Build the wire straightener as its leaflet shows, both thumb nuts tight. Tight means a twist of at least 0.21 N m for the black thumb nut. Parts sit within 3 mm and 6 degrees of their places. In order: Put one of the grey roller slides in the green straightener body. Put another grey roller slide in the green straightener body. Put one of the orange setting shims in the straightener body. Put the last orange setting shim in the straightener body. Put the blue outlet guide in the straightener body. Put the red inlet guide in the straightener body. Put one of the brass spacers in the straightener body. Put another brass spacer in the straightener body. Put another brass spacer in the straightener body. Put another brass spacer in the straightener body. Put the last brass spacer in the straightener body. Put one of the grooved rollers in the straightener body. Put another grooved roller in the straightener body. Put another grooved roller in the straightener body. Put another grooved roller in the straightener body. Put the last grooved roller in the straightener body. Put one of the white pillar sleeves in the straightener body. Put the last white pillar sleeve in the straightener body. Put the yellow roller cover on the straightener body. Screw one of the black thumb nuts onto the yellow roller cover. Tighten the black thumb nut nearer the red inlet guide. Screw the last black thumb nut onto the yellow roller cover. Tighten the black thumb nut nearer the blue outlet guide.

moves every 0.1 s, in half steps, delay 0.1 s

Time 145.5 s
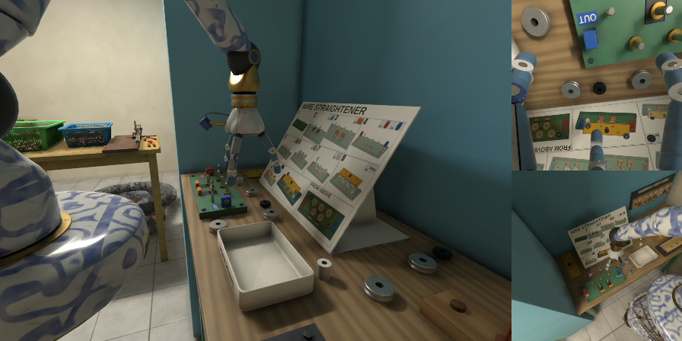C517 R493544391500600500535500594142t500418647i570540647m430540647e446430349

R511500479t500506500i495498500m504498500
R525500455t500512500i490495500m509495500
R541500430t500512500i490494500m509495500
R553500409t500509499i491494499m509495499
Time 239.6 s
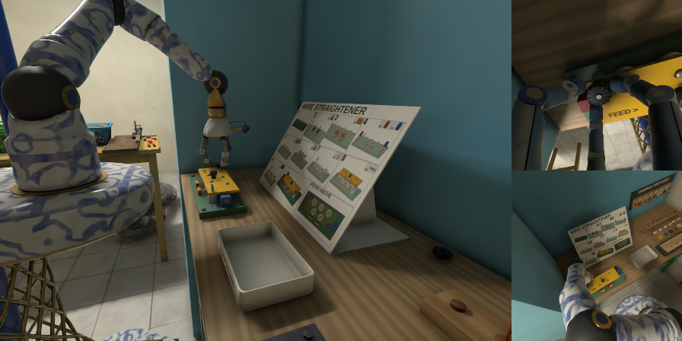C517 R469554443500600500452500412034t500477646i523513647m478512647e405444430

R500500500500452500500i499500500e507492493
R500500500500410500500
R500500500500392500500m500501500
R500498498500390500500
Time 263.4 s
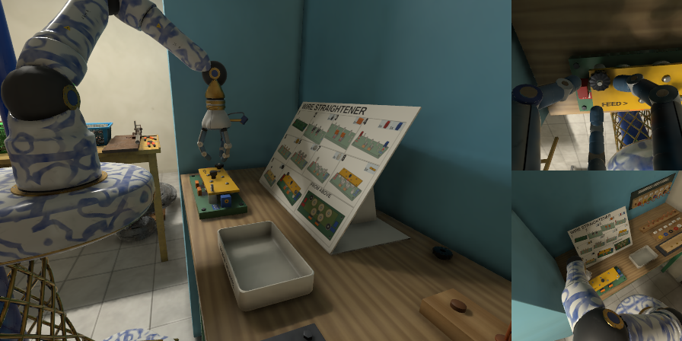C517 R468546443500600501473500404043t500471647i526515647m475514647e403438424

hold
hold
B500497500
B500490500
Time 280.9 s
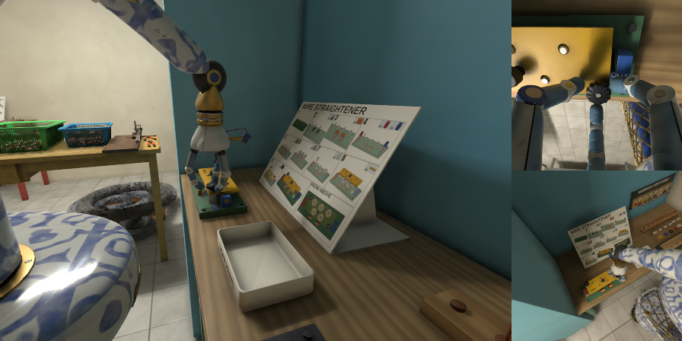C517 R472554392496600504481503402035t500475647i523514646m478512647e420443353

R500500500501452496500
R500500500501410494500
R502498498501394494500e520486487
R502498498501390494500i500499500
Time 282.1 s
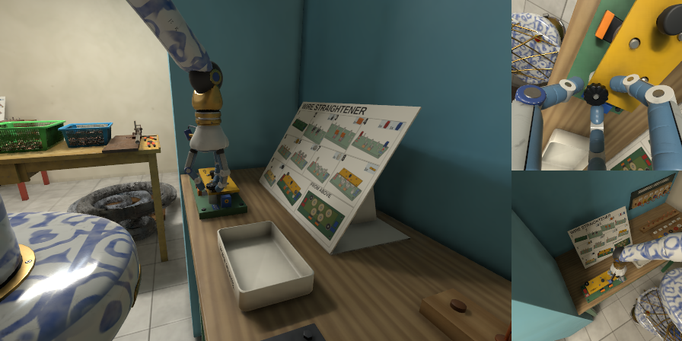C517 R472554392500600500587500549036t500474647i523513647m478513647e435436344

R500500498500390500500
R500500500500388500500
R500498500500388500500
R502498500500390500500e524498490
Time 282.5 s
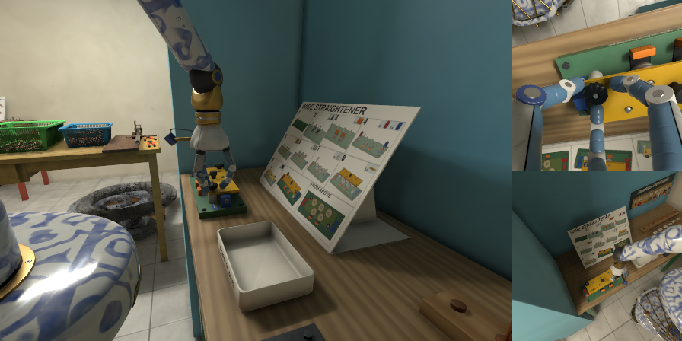C517 R472554392500600500520500598036t500474647i523513647m478513647e442435341

R502500500500390500500
R500500500500388498500
R500500498500390498500
R500500498498390500500
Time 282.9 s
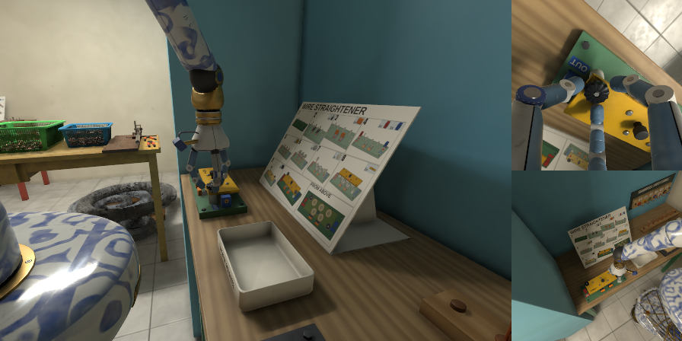C517 R472554392500600500439500580036t500474647i523513647m478513647e447434338

R500500500498390500500
R500500500500390500500
R500500500500390500500
R500500500500388498500t500503500i497499500m502498500e522502489
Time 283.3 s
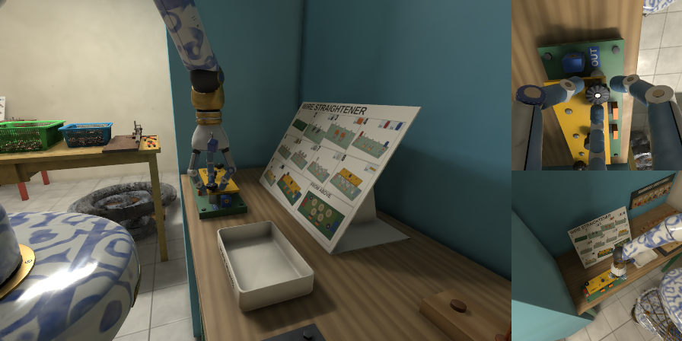C517 R472554392500600500400500507036t500474647i523513647m478513647e454435335

R500498500500388498500t500506500i495497500m504497500
R500498498500398500500i495497500m504497500
R502500498500438500500t500506500i495497500m505497500
R500502500500478500500t500501499i498499499m502500499
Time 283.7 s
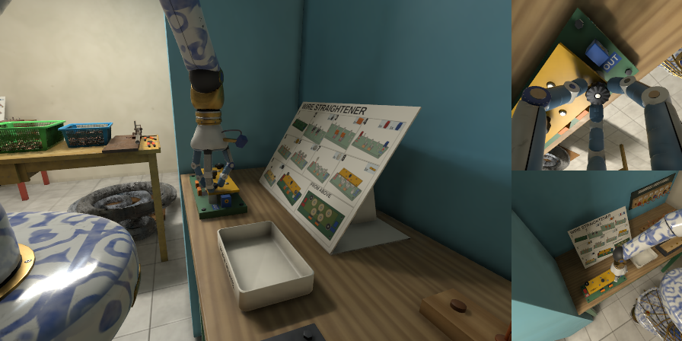C517 R472554392500600500419500441027t500480647i519511648m480510647e459436333

Rt500504498i493496497m507497497
Rt500508496i488493494m511495495
Ri489494495
Rt500507497
R500498500500508500500
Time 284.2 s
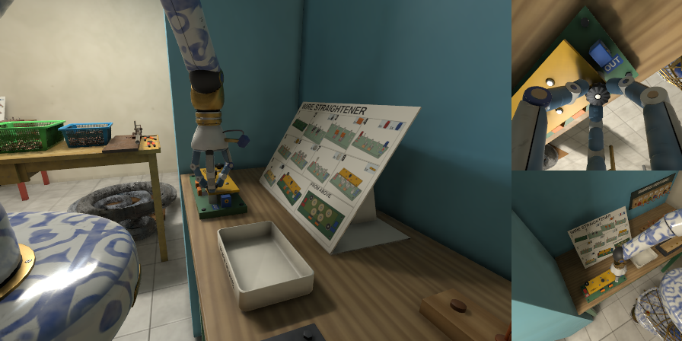C517 R472554392500600500420500440025t500481646i518510647m481510646e459436333

R500498500500548500500
R500498502502592500500
R500498502502610500500i488494494m511495495
R500498502500612500500t500508497i486494494m511494495
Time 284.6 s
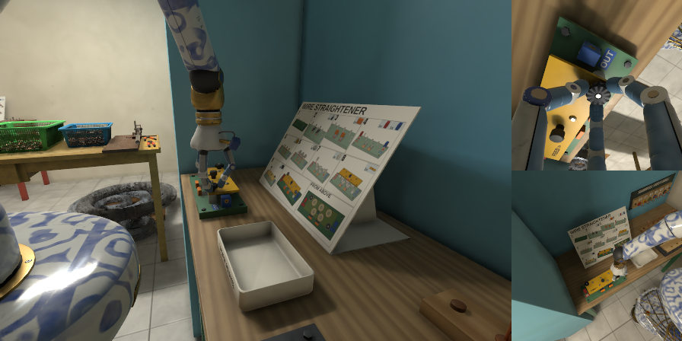C517 R472554392500600500400500493025t500481646i519510647m482510646e455435335

R500498502500610502500t500509496i484494493m512493494e465496517
R498498502502610502500t500510496i483494492m512493494
R498498502500612500500
R500498502500612500500
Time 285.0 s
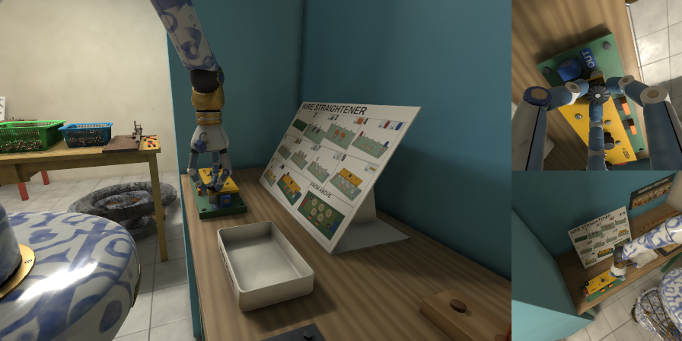C517 R472554392500600500429500571024t500481646i519509647m482509646e448435338

R499498504500610500500
R499498504502610500500
R499500504502612500500
R499498504502612500500
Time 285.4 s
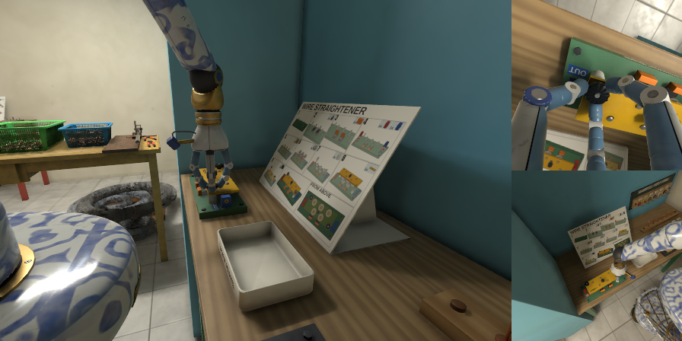C517 R472554392500600500495500600024t500480647i519509647m482508646e444435340

R499498504500612502500e467506517
R499500504502610502500
R499500504502610500500
R499498504500612500500t500511495i486495494m514496494
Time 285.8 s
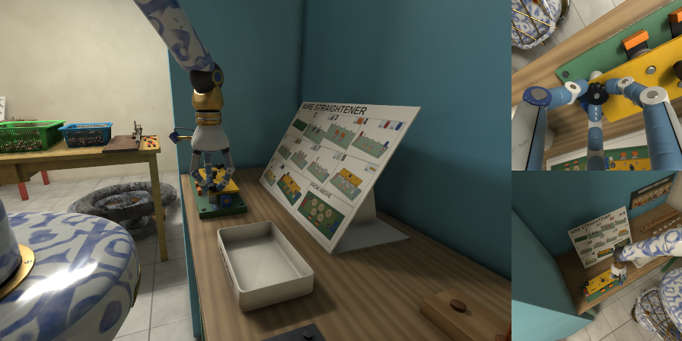C517 R472554392500600500579500561024t500480647i517510646m481508646e436436344

R501500504500612500500
R501500504500612500500
R502500502500610500500i488493493m515496493
R502500502500610500500e463512518
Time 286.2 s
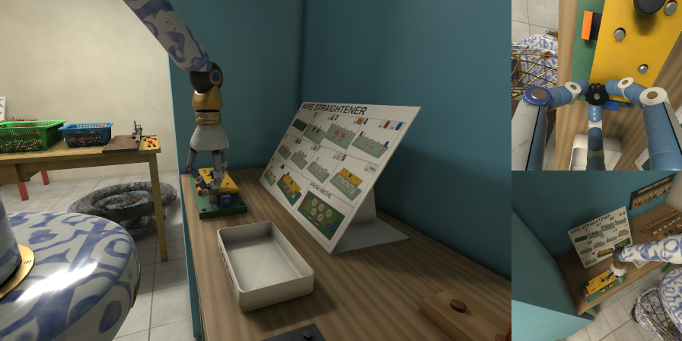C517 R472554392499600499598500480024t500481646i517510646m481509646e430438348

R500500502502612500500
R500500502500612500500
R502500502500610500500
R502500500500610500500
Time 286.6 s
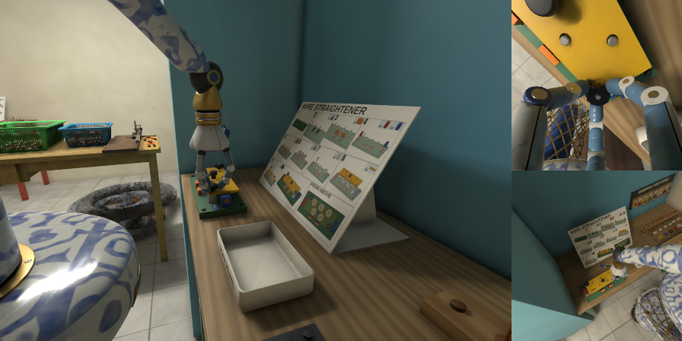C517 R472554392499600500550500413024t500482646i518510646m481510646e423441351

R500500500500612500500e463522518
R500500500500604500500t500507497i489494495m511495496
R500500500500564500500t500502499i496498499m503498499
R500500500500522500500t500499500i499501500m499500500
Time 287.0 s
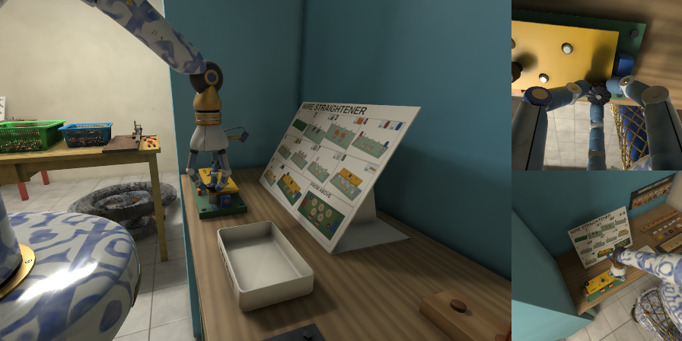C517 R472554392500600500482500402025t500482646i520510647m482511646e416445355

Rt500499500i500501500m498500500
Rt500498500i500501500m498501500
Rt500498500i501501499m497501500
Rt500497500i502502499
hold
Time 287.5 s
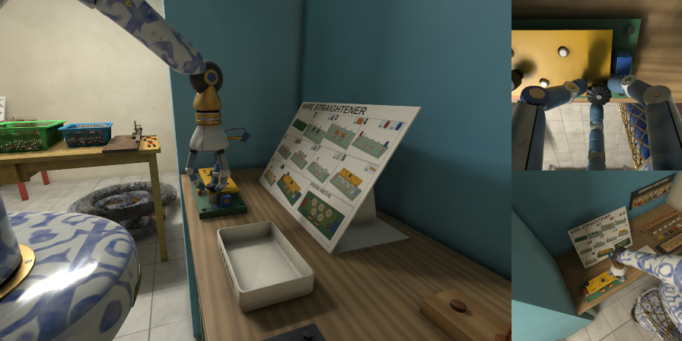C517 R472554392500600500481500402031t500478646i522512646m479512646e416445355

hold
Rt500498500i500501500
R500498498500492500500t500497500
R500498498500454500500m500501500
R500500500500412500500
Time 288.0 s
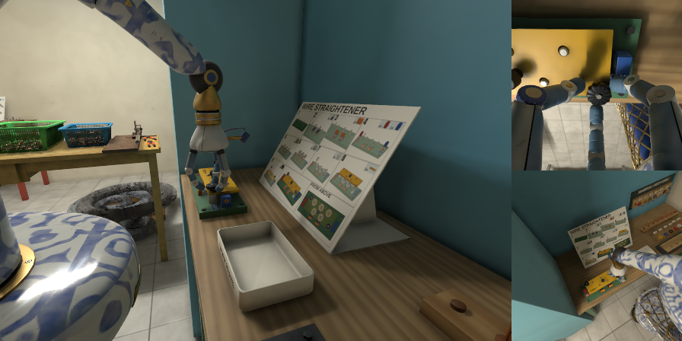C517 R472554392500600500488500401035t500475646i523513646m478512646e418444354

R500500500500392498500
R502498500500388498500
R500498500500388500500e528486486
R500498500500388500500
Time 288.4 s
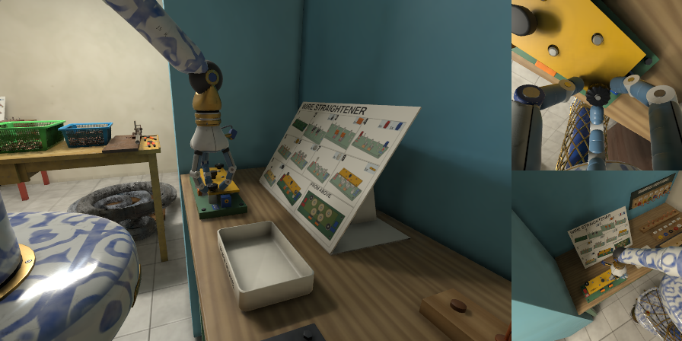C517 R472554392500600500564500423036t500474646i523513646m478513646e424440350

R500500500500390500500
R500498500500390500500
R500498500500388498500
R500498500500390498500
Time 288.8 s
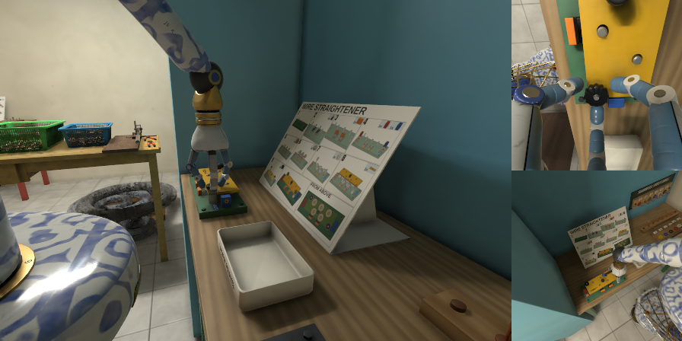C517 R472554392500600500600500498036t500474646i522513646m478513646e431437346

R500500498500390500500
R502500500500390500500
R502500500498390500500e524496490
R500500500498390500500
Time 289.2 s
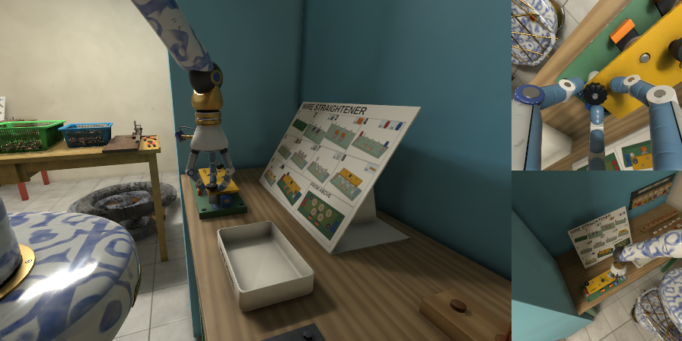C517 R472554392500600500568500574036t500474646i522513646m478513646e438436343

R500500500500388500500
R500498498500390500500
R500498500500390500500
R500500500500388500500
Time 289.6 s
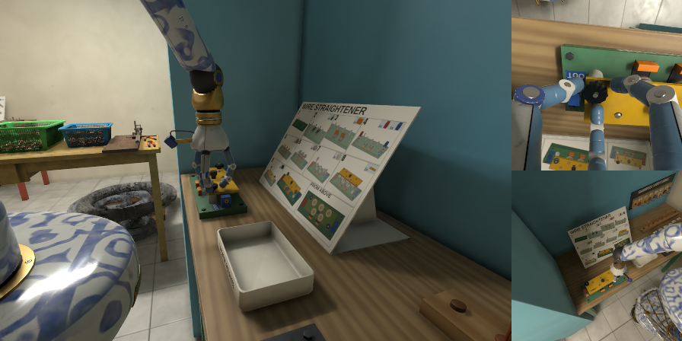C517 R472554392500600500489500599036t500474646i522513646m478513646e444435340

R500500500500388498500
R500500500500390498500e522500489
R500500500498390500500
R500500498498390500500
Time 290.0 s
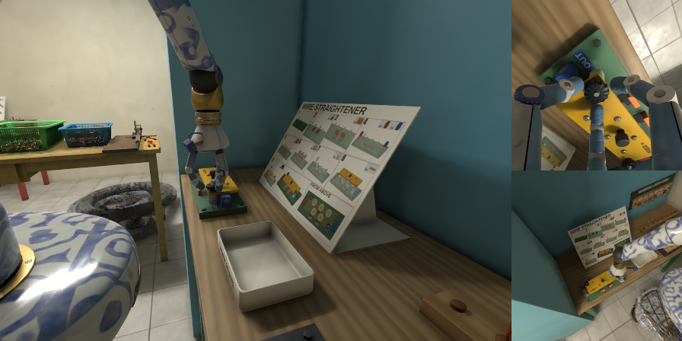C517 R472554392500600500418500557036t500474646i522513646m478513646e450435337

R500498498500390500500
R500498500500390500500t500502500i499499500m502499500
R500500500500390498500t500504500i497498500m504497500
R502500500500398498500e522504489
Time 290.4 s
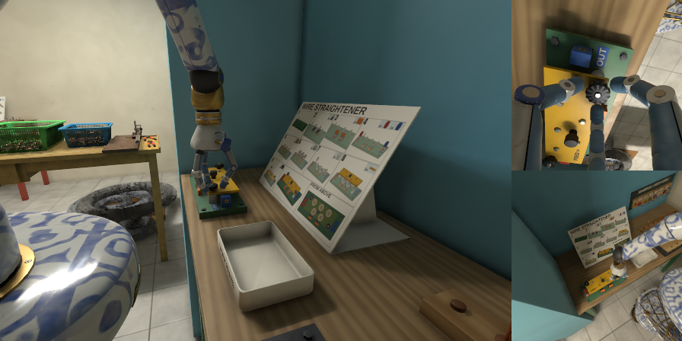C517 R472554392500600500403500475034t500475646i522513646m479513646e457436334

R500500500500436500500t500504500i497498500m504497500
Rt500504500i499499500m504498500
Rt500504500i501500500m500501500
R500500498500500500500t500504501m499501500
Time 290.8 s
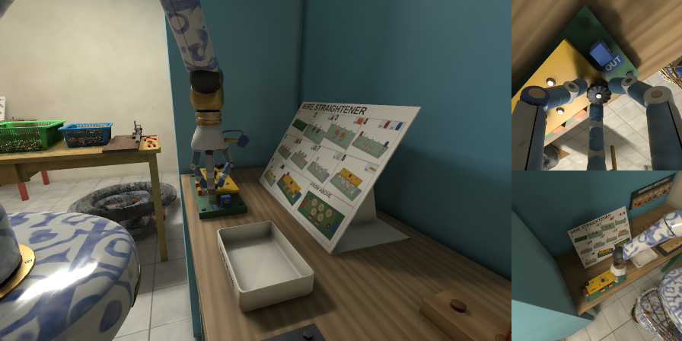C517 R472554392500600500420500440027t500480646i521512647m482510647e459436333

Rt500501499i496497499m505497498
Rt500505497i490494496m511494495
R500500500500508500500t500509495i486492494m516491492
R500500500500548500500
R500500498500590500500t500509496
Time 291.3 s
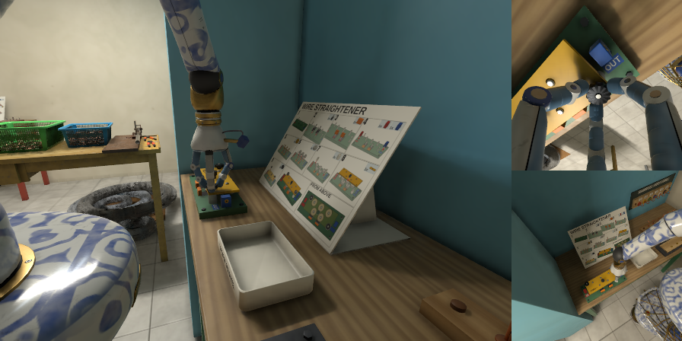C517 R472554392500600500416500446024t500482646i519511646m483510646e458436334

R500498498502608502500i487494494
R500498500502610502500
R500500500500612500500m513492493e465496517
R498500500500612500500
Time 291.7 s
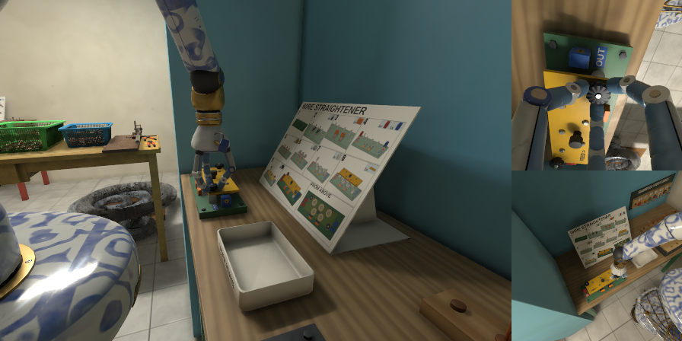C517 R472554392500600500403500524024t500481646i520510646m484510646e451435337

R498498500500610502500
R498500502500610502500i486496495m512492494
R498500502500612500500
R498498502500610500500
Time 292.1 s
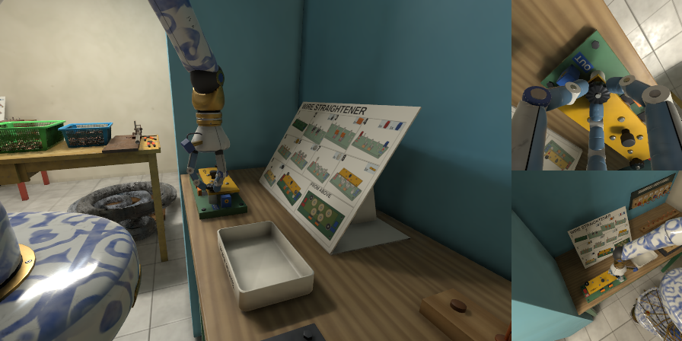C517 R472554392500600500455500589024t500480646i519509646m483508646e445435340

R498500502502612500500e467502515
R499500504502612500500
R499500504500610502500
R499500504500610502500
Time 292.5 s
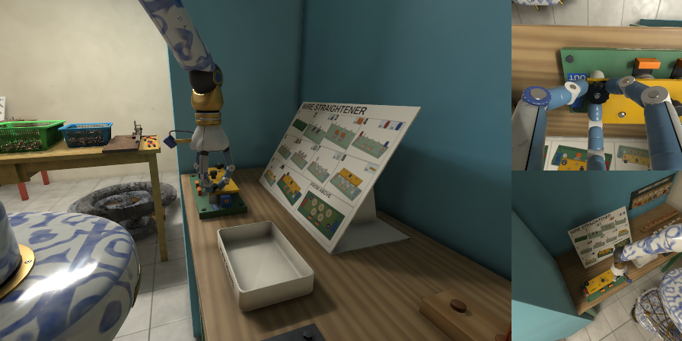C517 R472554392500600500538500593024t500480646i518510646m482508646e439435343

R499500504502610500500t500511495i489497495m514494493
R499500504502612500500e465508517
R500500502500612500500
R499500504500610500500
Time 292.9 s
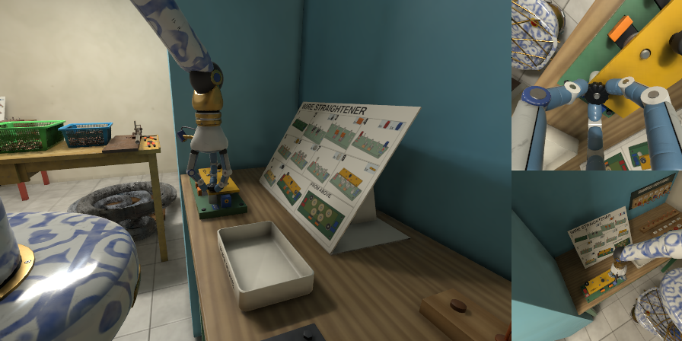C517 R472554392500600500595500532024t500480646i517510646m482508646e432437346

R499500504500610500500
R500500502500610500500i490494495
R502500502500612500500
R502500502500612500500
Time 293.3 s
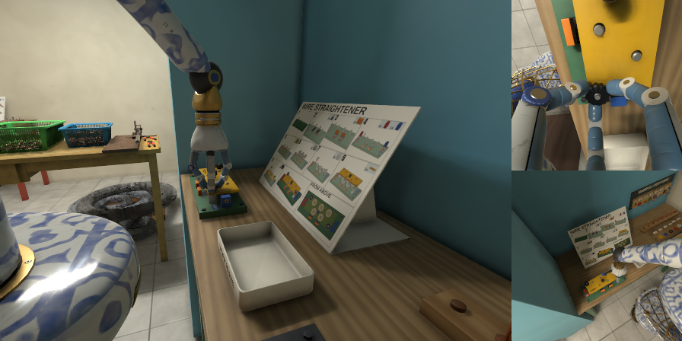C517 R472554392500600500587500450024t500481646i518511646m482509647e426440350

R502500502500610500500e465518519
R500502500500610500500
R500502500500612500500
R500500500500604500500t500507497i491495496m511494495
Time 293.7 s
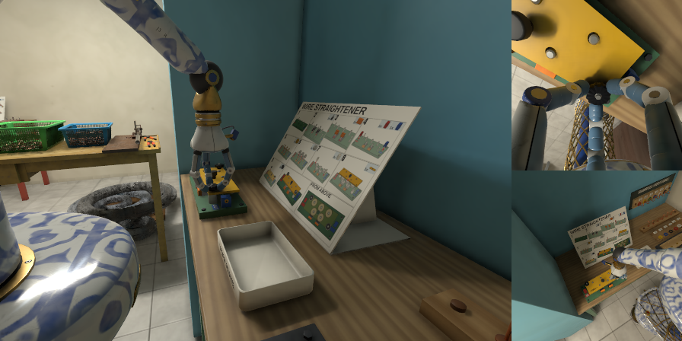C517 R472554392500600500520500402024t500482645i519511646m483509646e419444353

R500500500500564500500t500502499i496499499m503498499
Rt500499500i500501500m499500500
R500500500500502500500t500499500i500501500m498500500
Rt500498500i501501500m498500500
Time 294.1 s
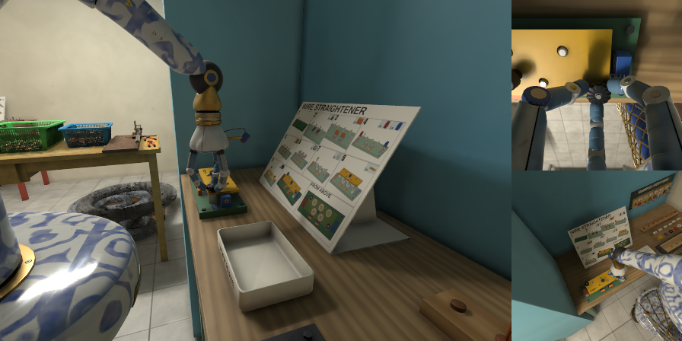C517 R472554392500600500480500402027t500480646i521512647m481511647e417445355

Rt500498500i501501500m497501500
Rt500497500i502502500
Rm498501500
R500500498t500498500i501501500m498501500
Rt500498500m499501500
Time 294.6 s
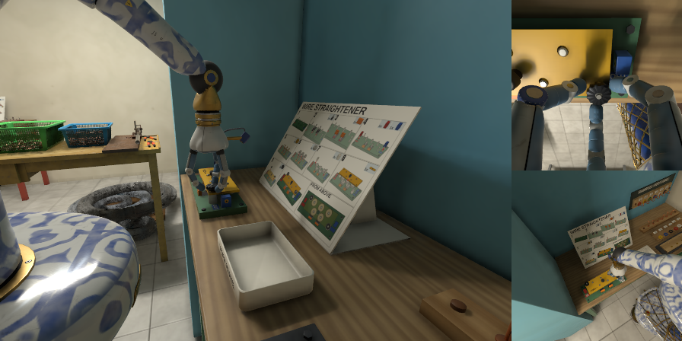C517 R472554392500600500481500402033t500477646i523513647m479511647e417445355

R500500500500492500500m499501500
R500500500500454500500t500498501e509494495
R502500500500412500500
R502498500500392498500
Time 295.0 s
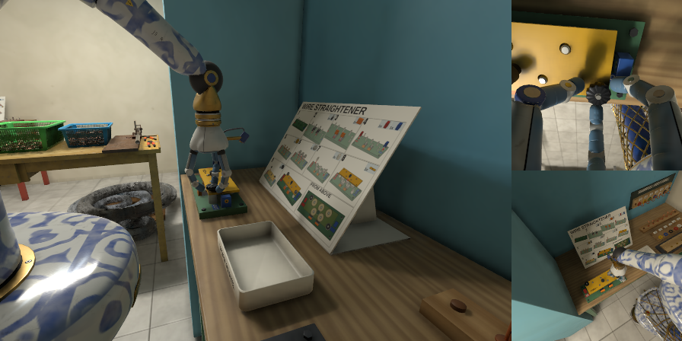C517 R472555392500600500505500400036t500475646i523513647m478512647e419444353

R500498500500388498500
R498498500500388500500
R500498500500390500500
R502500498500390500500e528488486
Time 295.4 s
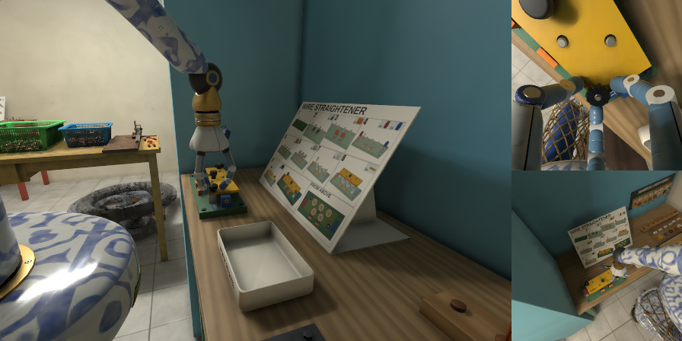C517 R472554392500600500579500439036t500474647i523513647m478512647e426439349

R500500498500390500500
R500500500500388500500
R502498500500390500500
R500498500500390500500
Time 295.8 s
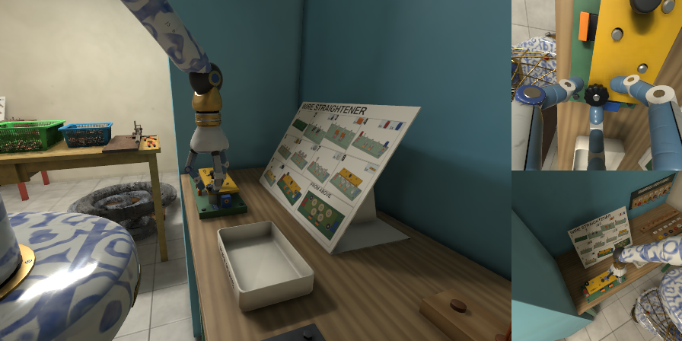C517 R472554392500600500598500519036t500474647i523513647m478512647e433437346

R500498500500390500500
R500498500500390500500
R500500500500388498500
R500500500500388498500e522496489
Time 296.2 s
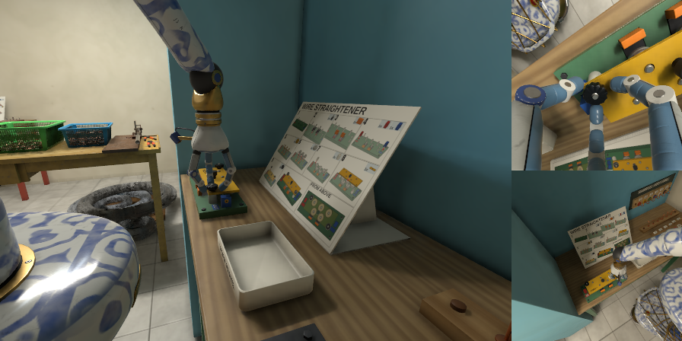C517 R472554392500600500550500586036t500474647i523513647m478512647e440435342

R500500500500390500500
R500500500498390500500
R502498498498390500500
R500498498500388500500
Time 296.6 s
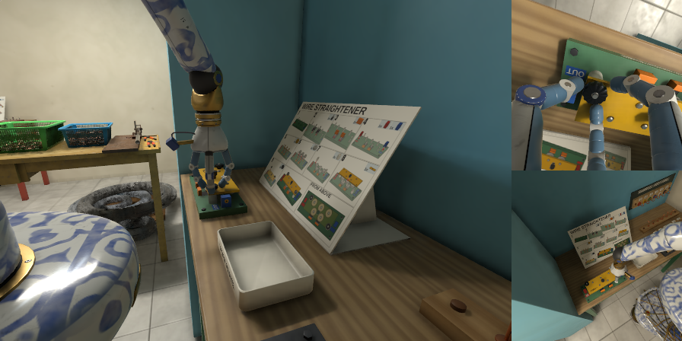C517 R472554392500600500468500595036t500474647i523513647m478512647e446435340

R500500500500390500500
R500500500500390498500
R500500500500390498500e522502489
R500500498500390500500
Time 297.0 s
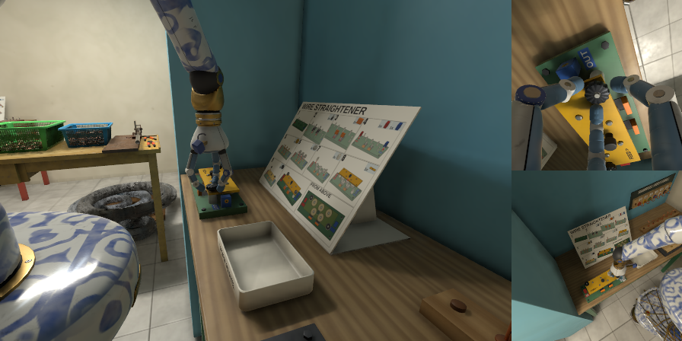C517 R472554392500600500407500538036t500474647i523513647m478512647e452435337

R500500500500390500500t500503500i498498500m503499500
R502498500500388498500t500506500i496497500m505498500
R500500500500396498500i496497500
R500500498500438500500t500506500i495497500m504497500
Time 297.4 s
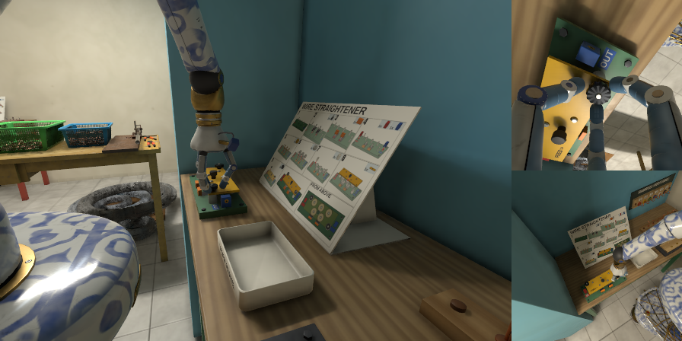C517 R472554392500600500410500456030t500478647i521512647m481511647e458436334

R500500500500480500500t500506500i500500499m505497500
R500500500t500502499i497498499m503499499
R500500500500500500500t500504497i492495496m508496496
Rt500507496i488493495m511495494
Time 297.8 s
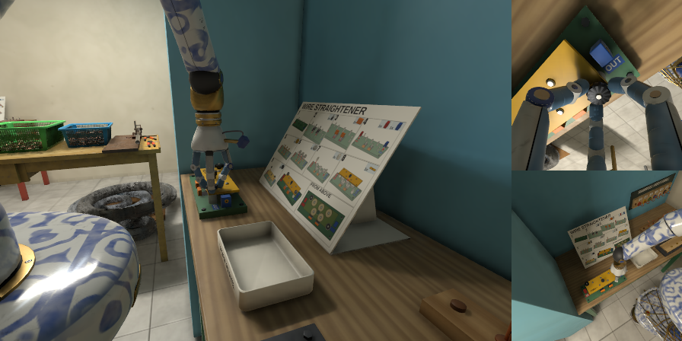C517 R472554392500600500420500440026t500481646i519511647m482510647e459436333

hold
R500500498500508500500
R500498498500548500500
R500498500500590502500e472494514
R498498500500608502500t500507497i488495495m511495495
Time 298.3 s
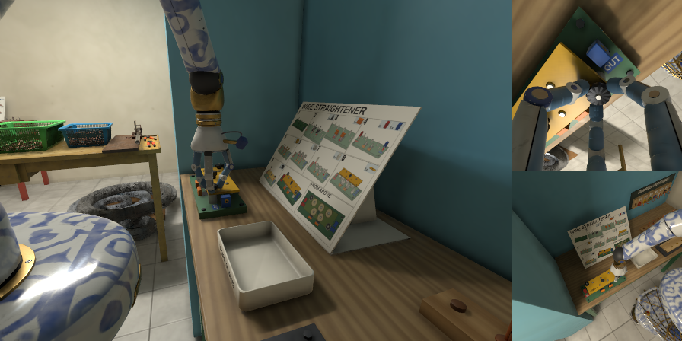C517 R472554392500600500412500453025t500481646i519511647m482510646e458436334

R498498500500610500500t500508496i487494494m512495494
R498498500500610500500t500510496i485494494m513494494
R498498500500610500500t500511495i484494493m514494493
R498498502500610500500
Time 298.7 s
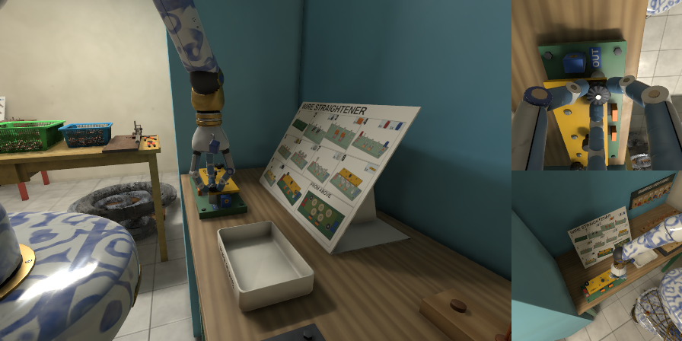C517 R472555392500600500410500545024t500481646i520510647m483509646e450435338

R498498502500612502500
R498498502502612502500
R497498504502610500500e465500515
R497498504500610500500
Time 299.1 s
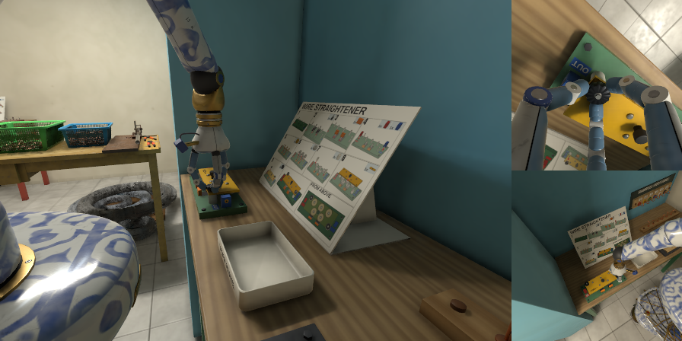C517 R472555391500600500475500597024t500481646i519510647m483509646e444435341

R497498504500612500500
R499498504500612500500
R499498504502610500500
R499500506502610500500
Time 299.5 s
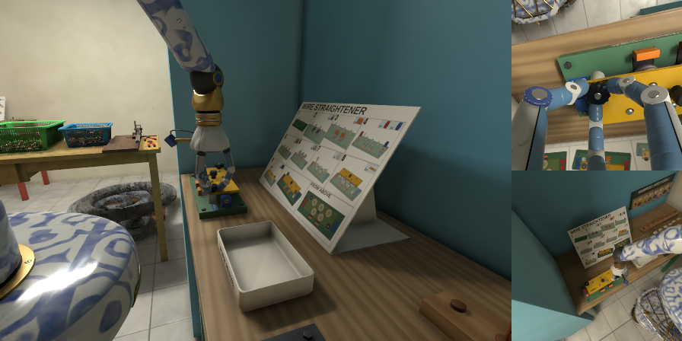C517 R472555391500600499556501583024t500481646i519510646m482509646e438436344

R499500504500612500500e465508519
R499498504500612500500
R501498504500612500500
R501500504500610500500m516496493
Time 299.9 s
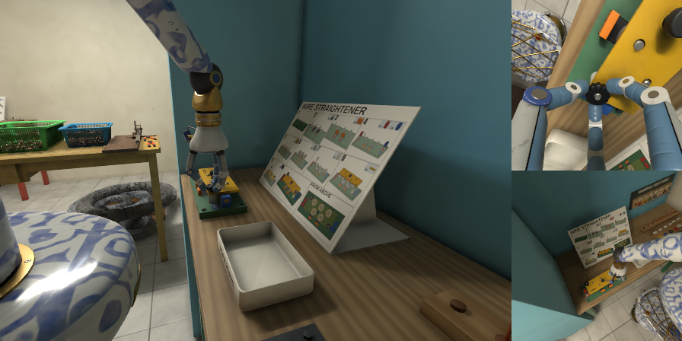C517 R472555392499600499599501512024t500481646i518511646m481509646e431438347

R501500504500610498500
R502500502500612498500
R502500500500612500500e465518519
R502500500500612500500
